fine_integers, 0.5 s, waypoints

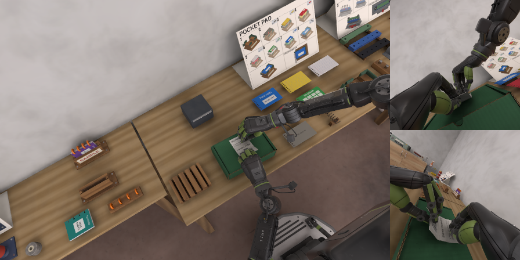R 548 44 91, 12 47 -87, 41 78 48, 0, tips 15 41 124, 21 51 126, 5 50 125, -12 51 122, -28 53 109. L 484 60 99, 79 -22 -57, -58 2 -81, 0, tips 15 -40 124, 21 -51 126, 4 -52 126, -12 -48 121, -28 -49 109. Base. Camera 187 324 1070, 46 -12 -88, -49 -86 -15
54776,4391,9070,6829,29545,7867,0,1477,4138,12380,2130,5133,12561,458,4965,12491,-1231,5069,12157,-2806,5315,10948,48386,5995,9891,-15829,18179,-10550,0,1498,-4008,12401,2062,-5069,12570,415,-5167,12565,-1246,-4784,12084,-2761,-4895,10937,0,0,0

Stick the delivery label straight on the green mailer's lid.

54776,4391,7670,6892,29607,7837,59,1815,6789,11085,1947,3557,11802,456,4244,12121,-1231,5140,12156,-2801,5311,10949,48418,5991,9824,-15712,18076,-10659,0,1607,-5000,12049,1997,-4295,12262,427,-4843,12387,-1211,-4714,12105,-2759,-4971,10933,0,-77,-4
